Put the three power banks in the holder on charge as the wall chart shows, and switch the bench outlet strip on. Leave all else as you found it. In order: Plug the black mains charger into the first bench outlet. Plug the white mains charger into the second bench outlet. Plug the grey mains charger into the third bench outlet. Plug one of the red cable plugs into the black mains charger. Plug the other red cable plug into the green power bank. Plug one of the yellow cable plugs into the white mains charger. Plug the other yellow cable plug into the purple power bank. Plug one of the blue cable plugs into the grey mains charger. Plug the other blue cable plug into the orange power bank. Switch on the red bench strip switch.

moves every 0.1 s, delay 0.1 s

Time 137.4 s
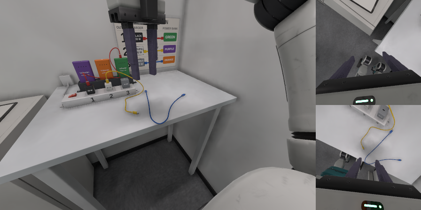C534 R492525330502600498573501568059e556487311 L409543265496600501532500595105e389496195 E468534

R516468501502513501500e504489487 L517500506500471502494
R511478502501509500500e501490488 L517500506500471502500
R507486501501505500500e499491489 L517499506500471501495
R503494500e500495493 L516500507500471501500
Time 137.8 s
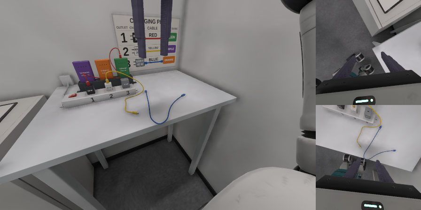C534 R498513331500600499584500555058e559481305 L416543268493600499488501599094e395490199 E468534

R501498500500501500500 L517500507500471501495
L517500506500471501500
L517499506500471501495
L517500506499471501500e519487510
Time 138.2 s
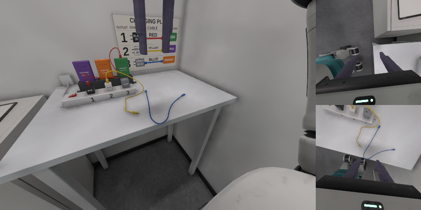C534 R498512330500600500585500553058e559480303 L424543271493600495446500584084e401484204 E468534

L517500506499471501495
L517499506499471501500
L517500506499471501494e510496514
L517500507499471501500e509498513
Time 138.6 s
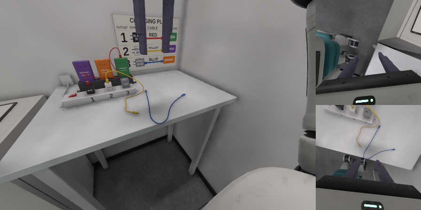C534 R498512330500600500585500553058e559480303 L431542274494599490415500553073e409479209 E468534

L517500507499471501495e513495511
L517500506499471500500e510497510
L517500506499471500495e506500511
L516500506498471500500
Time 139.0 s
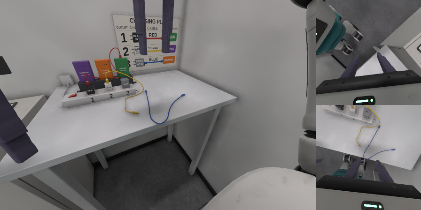C534 R498512330500600500585500553058e559480303 L438542276498599487401500511063e414478214 E468534

L517500506498471500495
L517500506499471499500e505500507
L517500506499471499495e503501506
L517500506499471499500e502501505
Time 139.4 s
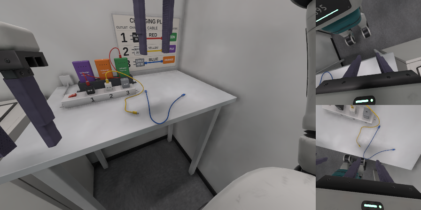C534 R498512330500600500585500553058e559480303 L446542279505599485406500467053e417477218 E468534

L517500506499471500495e502501504
L516500506499471499500e503499503
L517499506499471498494e501500502
L517499507499471498500e500500501
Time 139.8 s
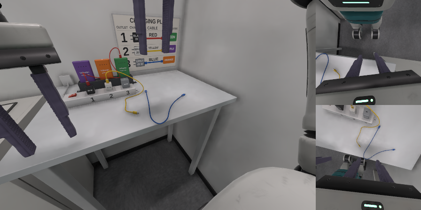C534 R498512330500600500585500553058e559480303 L453542282513598487429500430042e419477220 E468534

L517500506499471499495e498502501
L517500506499471499500
L516500506500471498496e503497496
R500500500 L515500505500474498500e501497496
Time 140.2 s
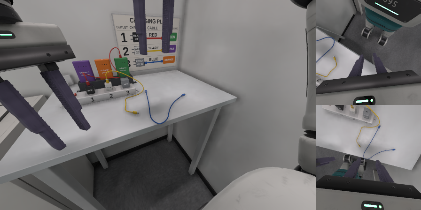C534 R498512330500600500585500553058e559480303 L461542285519598493466500406033e419477220 E468534

L513500504500478499500e498500498
L509499504500484499500e499500499
L505500502500490499500
L502500501
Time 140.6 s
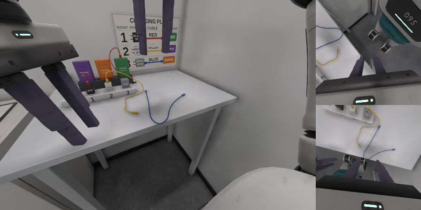C534 R498512331500600500585500553058e559480303 L466542286522597499495500400033e419477219 E468534

L501500500500499500500
L500500500
hold
B501500499
B508500490
B520500474
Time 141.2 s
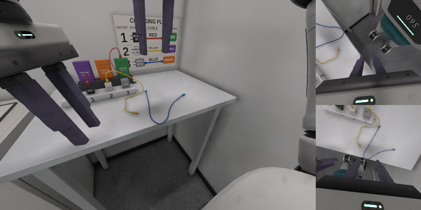C534 R498512331500600500585500553058e559480303 L466542286522597499497500400033e420476219 E468534

R500501502 L500501502 B534499457
B544498445
R501501501 B550497438
B550497437
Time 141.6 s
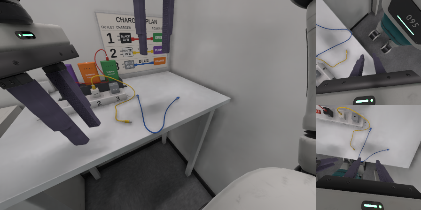C534 R498512331500600500585500553058e559480303 L466542287522597500497500400033e420476219 E468534

L501500500 B545497443
B536498454
B523499470
L500499499 B509500487
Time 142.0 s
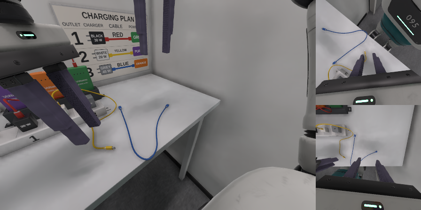C534 R499512330500600499585501553058e559480303 L466542287522597499497500400033e420476218 E468534

R499499498
hold
L499500500
hold
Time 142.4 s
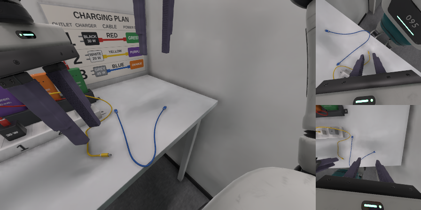C534 R498512330500600500585500553058e559480303 L466542287522597499497500400033e420476219 E468534

hold
hold
E509498
E532491
E563483
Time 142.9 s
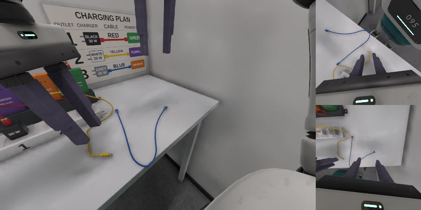C534 R500512330500600500586500552058e560480302 L467542287522597499495500400033e420476220 E469534

E589476
E596474
E582478
E551486
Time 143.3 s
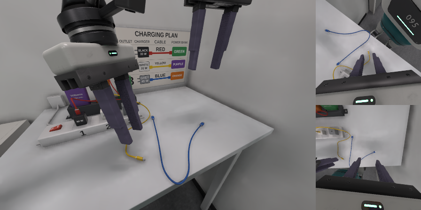C528 R536514324500600500598500519058e582482276 L490544295521597491461500408033e422478248 E490528

hold
hold
hold
hold
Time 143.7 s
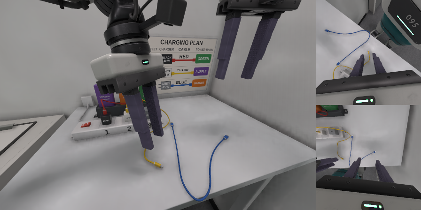C526 R548515318500600500600500506058e587483265 L498545295519597489449500414033e425479258 E497526

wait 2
L500504500499500499489
L500509500499500498500
L500513499499500498500
L501515499499500497500
